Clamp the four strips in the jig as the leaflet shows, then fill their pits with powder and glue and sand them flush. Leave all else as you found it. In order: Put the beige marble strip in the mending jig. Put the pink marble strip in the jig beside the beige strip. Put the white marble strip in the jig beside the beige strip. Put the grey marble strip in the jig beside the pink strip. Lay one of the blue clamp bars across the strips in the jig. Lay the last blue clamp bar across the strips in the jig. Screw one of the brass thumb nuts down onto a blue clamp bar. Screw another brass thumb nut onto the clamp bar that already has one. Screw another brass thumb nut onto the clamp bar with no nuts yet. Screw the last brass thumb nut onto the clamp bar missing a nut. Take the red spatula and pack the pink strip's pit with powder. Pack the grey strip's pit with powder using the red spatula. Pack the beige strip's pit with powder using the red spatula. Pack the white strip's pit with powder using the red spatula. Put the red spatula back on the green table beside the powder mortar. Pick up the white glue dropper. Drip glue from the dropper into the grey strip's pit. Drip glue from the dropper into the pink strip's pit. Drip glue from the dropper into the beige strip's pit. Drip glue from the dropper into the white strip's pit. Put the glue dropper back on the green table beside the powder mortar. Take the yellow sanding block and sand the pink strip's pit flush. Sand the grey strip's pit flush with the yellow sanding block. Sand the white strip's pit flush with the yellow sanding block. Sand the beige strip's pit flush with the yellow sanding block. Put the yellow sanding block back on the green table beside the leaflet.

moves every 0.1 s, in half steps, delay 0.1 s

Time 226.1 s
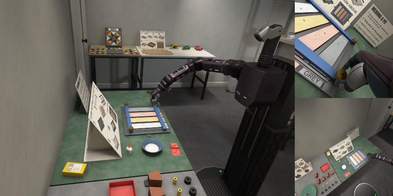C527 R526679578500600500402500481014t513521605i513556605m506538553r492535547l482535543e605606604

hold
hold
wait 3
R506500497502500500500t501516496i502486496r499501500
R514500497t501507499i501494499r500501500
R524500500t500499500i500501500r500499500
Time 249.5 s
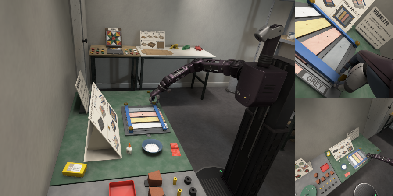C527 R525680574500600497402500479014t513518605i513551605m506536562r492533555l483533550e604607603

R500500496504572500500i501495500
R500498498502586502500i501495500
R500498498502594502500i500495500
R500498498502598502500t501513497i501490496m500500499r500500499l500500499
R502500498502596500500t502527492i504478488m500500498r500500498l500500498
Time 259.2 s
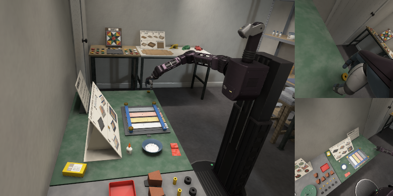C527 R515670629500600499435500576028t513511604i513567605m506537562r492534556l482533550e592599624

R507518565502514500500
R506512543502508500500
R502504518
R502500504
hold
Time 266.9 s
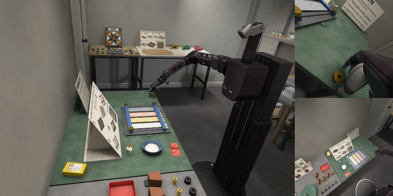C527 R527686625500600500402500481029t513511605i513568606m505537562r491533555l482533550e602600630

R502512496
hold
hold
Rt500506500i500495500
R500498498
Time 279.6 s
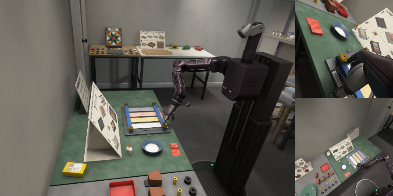C527 R550679515500600500425500434049t513498605i509583604m505537563r492534555l482533550e568610593

R530500463i503493502
R509500457i503497501
R484500462i502502500e484494464
R468500477
R458498496i500507499
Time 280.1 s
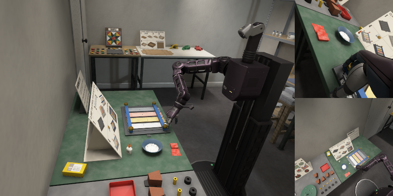C527 R550680506500600500425500434045t513498605i514574606m505537563r492534555l482533550e565610585

R462500516i498508499
R474500534i498507499
R496500542i497501499
R518500542i497497500
R537500528i498493501
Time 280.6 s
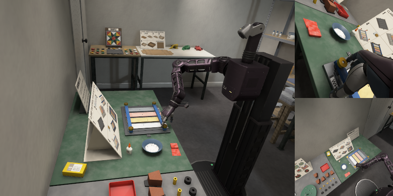C527 R545680512500600500425500434052t513498605i513588603m505537563r492534555l482533550e566609589

R548500507i499491502
R542500482i502491503
R530500463i503494502e489508471
R507500456i503498501
R484500462i502501500
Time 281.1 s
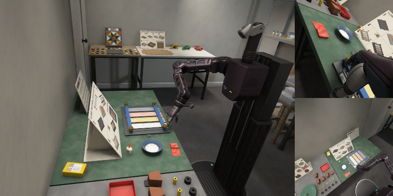C527 R553680509500600500425500434046t513498605i512577606m505537563r492534555l482533550e566611588

R468498477
R460498496i500507499
R463498506i498508498
Ri498506498
R493500505i497502499
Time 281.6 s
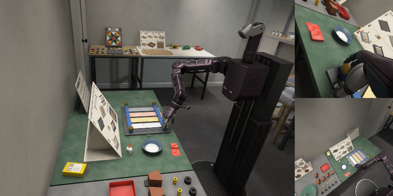C527 R546680506500600500425500433049t513498605i514582605m505537563r492534555l482533550e565610585

Ri499499500
Ri499498501
hold
Ri500498501
R501500508i500497501
R499500526i500497500
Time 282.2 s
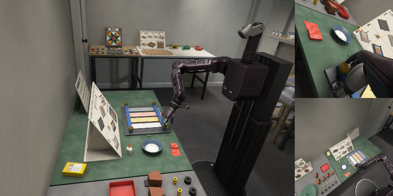C527 R545680507500600500425500434049t513498605i512583605m505537563r492534555l482533550e565610586

R506498537
R522498539i500494501
R538500524i500492502e511500525
R548500505i502490502e505504509
R542500480
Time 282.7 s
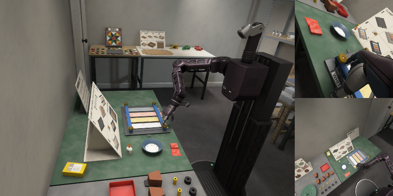C527 R549680515500600500425500434049t513498605i511581605m505537563r492534555l482533550e568610592

R526500463
R502500458i500503500
R484500464
R470500477i500504500
R460498496
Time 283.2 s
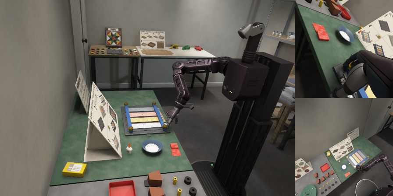C527 R552680507500600500425500434047t513498605i513578606m505537563r492534555l482533550e566612586

R462498514i499505499
R475500532i498505499
R498500542i497502499
R520500540e514494538
R537500526i498494501
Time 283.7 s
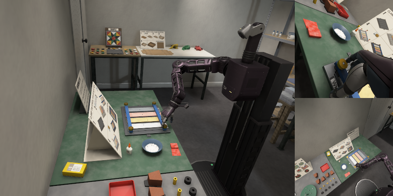C527 R545680511500600500425500434052t513498605i513587604m505537563r492534555l482533550e566610589

R546500503i501493501
R542500480i502494501
R528500463
R504500458i502500501
R484500464i501501500
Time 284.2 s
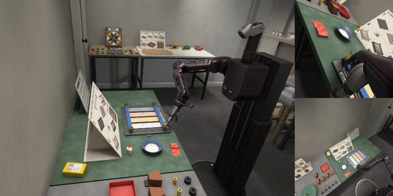C527 R553680511500600500425500434047t513498605i512578605m505537563r492534555l482533550e567612590

R468498477i501504500
R460498494i500505499e493486489
R462498514e499482510
R472500533i498508499e505486525
R491500543i497507499
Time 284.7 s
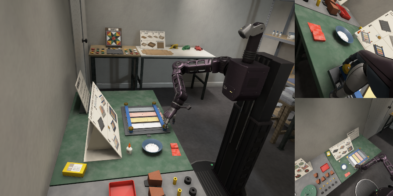C527 R547680506500600500426500433047t513498605i516577606m505537563r492534555l482533550e565610585

R513500546i495500499
R535500530i496492501
R548500507i498489502
R544500482i500489503
R532500461i503490503
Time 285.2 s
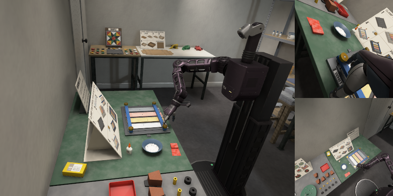C527 R550680515499600500424500435051t513498605i509587603m505537563r492534555l482533550e568610593

R519500448i504489503
R508502441i505491502
R496506445e486496464
R482508460i504507500e490488481
R461504484i503519500e493484491
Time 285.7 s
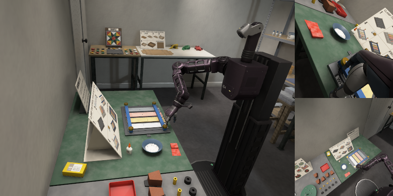C527 R550679509499600500423499437038t513498605i512560606m505536562r492534555l482533550e566612586

R456504493i501525499e493488489
R457504489i500534499
R456502483i498542497
R456502483i497550494
Ri496559491
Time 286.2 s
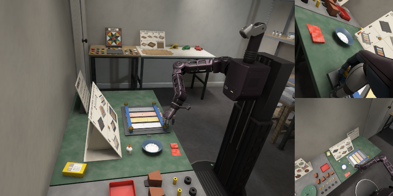C527 R547680504501600500426500433031t513498605i517546605m505537563r492534555l482533550e564610582

R464502496t500504500i496518505
Ri497506504
Ri498504503
Rt500504500i498505503
Rt500504500
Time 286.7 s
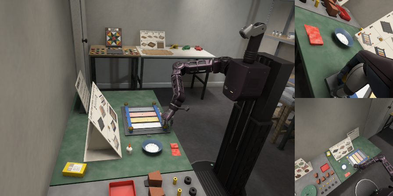C527 R544680501501600500426500433020t513502605i516532601m505537563r492534555l482533550e564610580

Rt500504500
Rt500505500
Rt500507500
Rt500511500
Rt500512500
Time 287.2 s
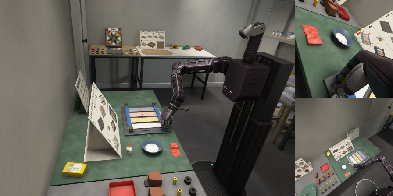C527 R543680501500600500426500433012t513509605i517529599m505537563r492534555l482533550e563610580

Rt500511500
Rt500511500
Rt500509500
Rt500509499i498514506
Rt500510499
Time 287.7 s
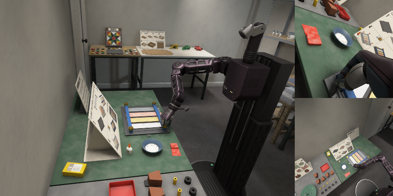C527 R543680501500600500425500433000t513523605i516530600m505537563r492534555l482533550e564610580

Rt500510499
Rt501510499i498513505
Rt501511499
Rt502513496i499507503
Rt503527489i501493496m500500498r500500498l500501498
Rt506539479i504482487m500500497l501500498
Rt507542476i505479483r500500497l501500498
Rm500500497l501500498
Rt507540478i504480484
Rt506529486i502491493m500500499
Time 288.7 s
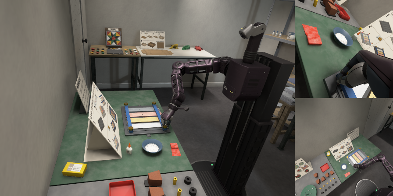C527 R544680502501600500425500433000t510528605i516531600m505537558r492534552l483533547e564610580

R481500510t503505497i498516504m500500502r500500502l500500501
Rt503486499i497530505m500500504r499500503
R479502508t502483500i496538505
Ri496543506r500500502l500500501
Rt500492500i495550506m500500501r500500501l500500501
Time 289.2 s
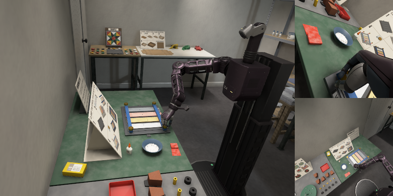C527 R544680502501600500425500433008t513515605i516535597m505537562r491534555l482533548e564610581

Ri495555504l500500502
R474502503i494556503
Ri494557503
Rt500512500i495522510
Rt500511500i496516508
Rt500510500i497513508
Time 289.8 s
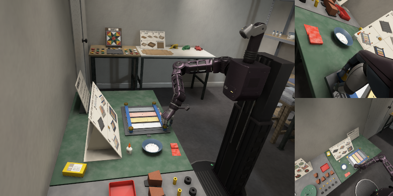C527 R545680502501600500426500433008t512515605i516536599m505537562r492534556l482533550e564610581

Rt500509500i497512507
Rt500507500i497513508
Rt500507500i497513508
Rt500509499i497512507
Rt501510499
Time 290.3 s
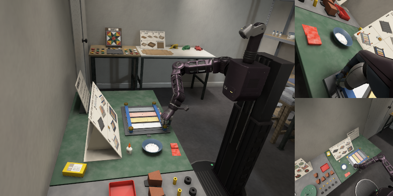C527 R543680502500600500426500433000t512523606i517530599m505537562r492534556l482533550e564610580

Rt501511499
Rt501512499
Rt501511498
Rt503523493i500501501m500500499r500500499l500500499
Rt505536484i502489493m500500497r500500497l500500498
R481504508502506502500t508545475i505480484
R481504508502536502500t508544475i505480483m500500497l501500498
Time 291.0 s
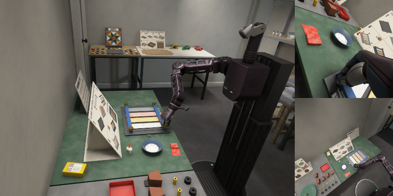C527 R544680502501600500425500434000t510527606i516530600m505537561r492534554l482533549e564610580

R481502508502572502500t509546475i506478482m500500497r500500498l501501498e503532472
R483502506500594500500i505480483r500500498e499532450
R486500497500600502500t509542476i503487489m500500497r500500498l500500498e486500422
R487500493502600502500r500500498l500500498e470432384
R483498494502596502500m500500498r500500498e472392364
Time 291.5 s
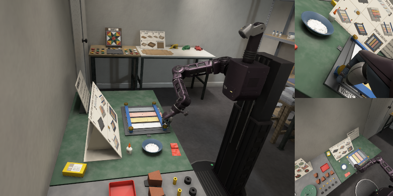C527 R544681503502600500400502503000t505537603i518522596m505537556r492533551l482534546e561611565

R478494498504598504500t513535479m500500498r500500498l500500498e490400364
R478494500504600504500m500500498r500501498l500501498e509430378
R480494500502600504500t515532480m500500498e519448395
R480492498502596502500t510496503i496520510m500500499r500502500l500501500e524468410
R482494496502568502500m500499503r500500503l500499503e518486444
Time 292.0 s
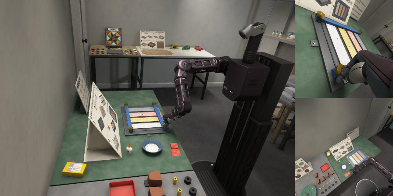C527 R543681504501600500436500577000t502545600i518522595m505539554r492535548l482535543e563594536

R488496495500532502500t515527484i503488489e509494473
R488498495t511493505i496519510m500498504r500499503l501499503
Rm500498505r500500503l501499503
hold
R488498495t511491504i496520510
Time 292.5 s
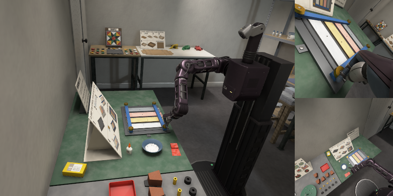C527 R543680503500600500448500585000t501545601i518523596m505539557r492534553l482533548e564593533

R488496495t510484505i495528511r500500501l500500501
R489492493t509475505i495535511m500499503r500500502l500500501
R488492495t509473505i495544510l500500501
R488492497500486500500t509469505i495546508l500500501
R488494501502446500500t511461505i495549505m500500502e486494537
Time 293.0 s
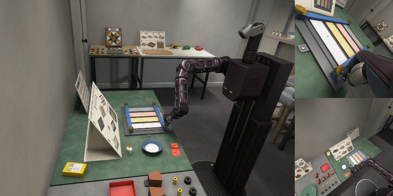C527 R543679501501600499444501583000t506527603i516533598m505537560r492534555l482533550e564592533

R483498510502408502500t509480501i496548503m500499503e480490558
R480500518500390502500t504495500i496546503m500500501e480482574
R497510512498386498500t501503501i497533501m500500501e478506594
R504504502498386498500i499501502m500500501
R506496497498386500500i501486503
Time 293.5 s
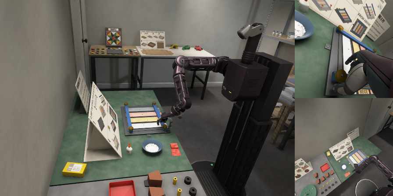C527 R541679503501600500400501507035t513512605i512582602m505537562r492534555l482533550e559591552

R506500499500386500500t500501500i501484503
R502498500500404502500t500503500
R500500502498444502500t500501500i500494501
R502502500498480500500i500495501
Rt500502500i500495500
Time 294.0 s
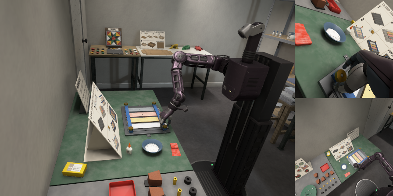C527 R541679503500600500416500445024t512514605i513565606m505537562r492534555l482533550e559588563

Rt500504500i500494500
Rt500505500i500493500
R502500500t500505500i500494500
Rt500505500i500494500
Rt500505500i500498500
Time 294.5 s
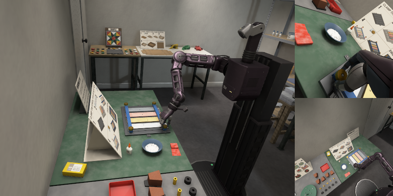C527 R541680503500600500416500445015t513520605i513558606m505537562r492534555l482533550e559588564

R502500498500502500500
R502500498500530500500t501512497i502485496m500500499r500500499e498528504
R500500498500564500500t503526490i505472488m500500497r500500498l500500498
R502500498500586500500t505537481i507463479
R502500498502590500500t507537482i507464480m500500497r500500498l501500498
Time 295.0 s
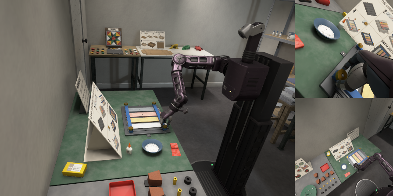C527 R541680502500600499402500479012t507522604i513555605m505537560r492534554l482533548e559594561

R504498502502592500500t512537482i507465481m500500497r500500498l501501498e503530448
R504498504502590500500t516536483r500500498e505506430
R506498505502572500500t520535483m500500497r500500498l500500498e507488432
R504498500500494500500t523535483r500500498l500500498e499500506
Re496510534
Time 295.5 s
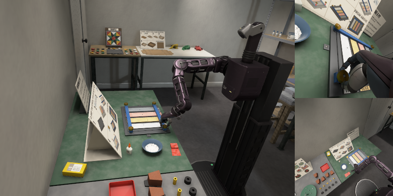C527 R541680502500600500407500537008t498525602i516553605m505537556r492534551l483533546e560597549

Rt526536482m501500498r500500498l500500498
hold
Rt524537481i505467481m500500498r500501498l500501499
Rt519534485i503468483m500501499
R506496503500500500500t510514497i500487495m500501500r499500500l500501500
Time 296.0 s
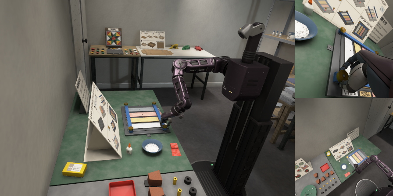C527 R541680502500600499403500522010t501523603i515554605m505537554r492535548l482534544e559598553

R507492507t500499500i500501500m500500501r500499501l500499501
R507490507t500497500i500502500l500499500
Rt500495500i500503500l500499500
R506494503t504487500i499509499m500499503r500500502l500500501
Rt507490501i498510499m500500505l501499502
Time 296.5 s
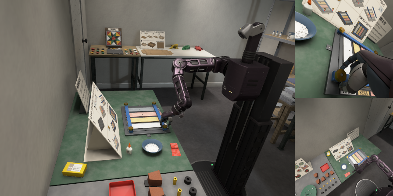C527 R542678503500600499403500523019t502518603i516562606m505537555r492534549l482533544e559597554

Rt508494501i498510499m500500505r500501504l500499504
Rt507500501i498501500m500500505r500500503
R500500498i498497500r499500503l500500502
R500492498l501500501
R502472498t501501500r500500502l501500501e498474500
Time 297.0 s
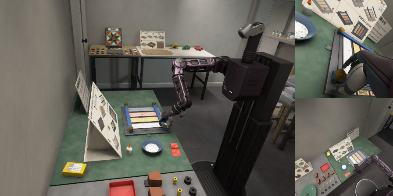C527 R541678503500600499403500523027t511512604i513567605m505537562r492534554l482532548e559597554

R502454498i500499500l500500501e498452498
R504450500t501500500l500500501e500446498
R502458498e502456498
R502480498
hold
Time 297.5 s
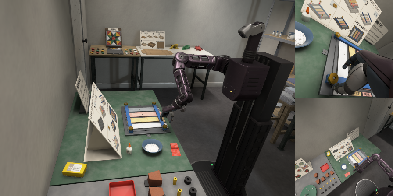C527 R542669503500600499403500522026t512513604i513566605m505537562r492534555l482532549e559588554

hold
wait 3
Rm500500501
Rt500496501i501505501m499500507
Rt500488501i503512501m499507524
Rt500481500i505519500m499529539
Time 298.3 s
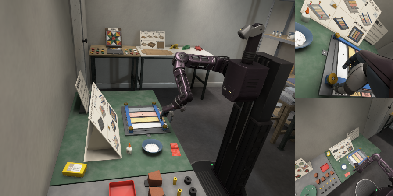C527 R541668503500600499403500522029t512510605i513569606m505536566r492534555l482532550e559587554

Rt500481498i505517498m501548534
Rm501540519
Ri503504499m501525503
Rm500512500
hold
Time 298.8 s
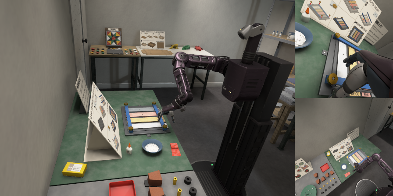C527 R541668503500600499403500522081t512490603i519586605m505582606r492534555l482532550e559587554

R505498492500498500500t500501501i500498501m500499500
R510498477500494500500t500513503i499493502m500490500r500500499l500501500
R517496456498488500500t500508502i500493501m500493500r499500500
R523496432496482502500t500508502i500494501m500499500
R527498416496478502500t501511502i500495501m500496500r500500499l500500499e508508447
